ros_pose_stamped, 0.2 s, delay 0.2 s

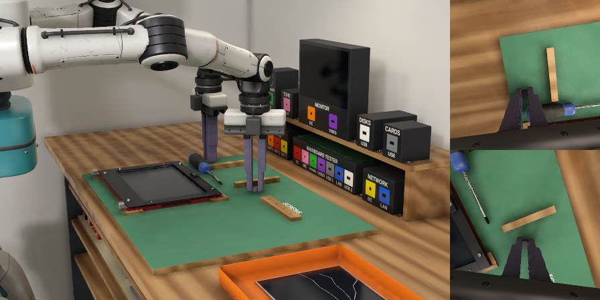R 593 -92 28, 0 0 -100, 91 -42 0, 12. L 564 172 29, 0 0 -100, 10 -100 0, 13. Base. Camera 112 -1463 489, 28 93 -25, 96 -29 -2
right_pose: {position: {x: 0.5932, y: -0.0919, z: 0.0279}, orientation: {x: -0.842, y: -0.540, z: -0.001, w: 0.001}}
right_gripper: {position: 0.0124}
left_pose: {position: {x: 0.5645, y: 0.1716, z: 0.0295}, orientation: {x: -0.999, y: -0.048, z: 0.002, w: 0.000}}
left_gripper: {position: 0.0127}
base: {forward: 0.0000, left: 0.0000, turn_left: 0.000}

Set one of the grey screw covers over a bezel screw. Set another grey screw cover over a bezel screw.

right_pose: {position: {x: 0.5562, y: -0.0896, z: 0.0595}, orientation: {x: -0.842, y: -0.540, z: -0.001, w: 0.001}}
right_gripper: {position: 0.0003}
left_pose: {position: {x: 0.5413, y: 0.1613, z: 0.0697}, orientation: {x: -0.999, y: -0.048, z: 0.002, w: 0.000}}
left_gripper: {position: 0.0000}
base: {forward: 0.0001, left: 0.0000, turn_left: 0.000}
